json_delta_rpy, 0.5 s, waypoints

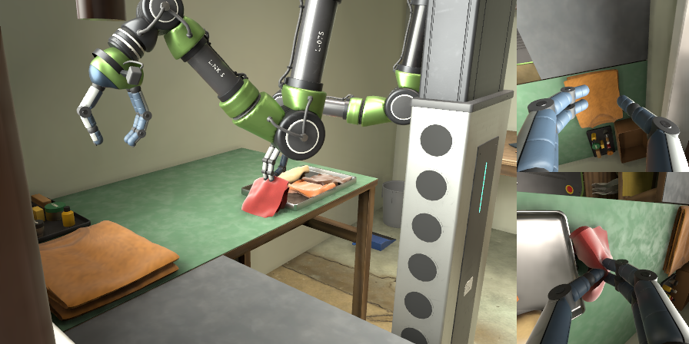R 430 -1 102, 1 53 -85, -5 85 53, 0, tips 0 -6 146, 12 8 147, -12 6 148. L 272 586 355, 3 13 -99, 23 96 14, 40, tips 0 29 145, 12 -28 147, -12 -28 147. Base. Camera -462 975 534, 66 -68 -30, -72 -69 -1

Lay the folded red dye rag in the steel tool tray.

{"right": {"position": {"x": -0.7, "y": -94.3, "z": -34.8}, "rotation": {"roll": 3.1, "pitch": 1.6, "yaw": -0.2}, "thumb": {"thumb_x": 0.0, "thumb_y": 19.1, "thumb_z": -10.1}, "index": {"index_x": 0.0, "index_y": -14.7, "index_z": -6.8}, "middle": {"middle_x": 0.0, "middle_y": -16.1, "middle_z": -7.7}}, "left": {"position": {"x": 0.0, "y": -0.2, "z": 0.1}, "thumb": {"thumb_x": 0.0, "thumb_y": 0.0, "thumb_z": -0.4}, "index": {"index_x": 0.0, "index_y": 0.1, "index_z": 0.1}, "middle": {"middle_x": 0.0, "middle_y": 0.3, "middle_z": 0.0}}}
